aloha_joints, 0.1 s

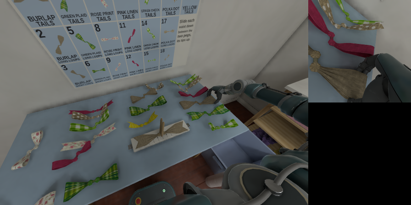R joints 62 88 -82 80 98 -33 -10, 488 -565 870, 0 0 -100, 100 -5 0, 55, tips 15 12 125, 24 81 125, 6 83 125, -10 40 62, -21 40 55. Torso joints 689. Base. Head -17 49. Camera 127 -30 1408, 63 -19 -75, -30 -96 0
[1.078, 1.544, -1.437, 1.403, 1.719, -0.568, -0.166, 0.57, 0.015, 0.012, 0.125, 0.024, 0.081, 0.125, 0.006, 0.083, 0.125, -0.010, 0.040, 0.062, -0.021, 0.040, 0.055, 0.689, 0.000, 0.000, 0.000, -0.301, 0.850]

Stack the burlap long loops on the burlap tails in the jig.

[1.078, 1.544, -1.437, 1.403, 1.719, -0.568, -0.166, 0.41, 0.017, 0.041, 0.119, 0.023, 0.064, 0.123, 0.006, 0.068, 0.122, -0.010, 0.040, 0.058, -0.021, 0.040, 0.053, 0.689, 0.000, 0.000, 0.000, -0.301, 0.850]
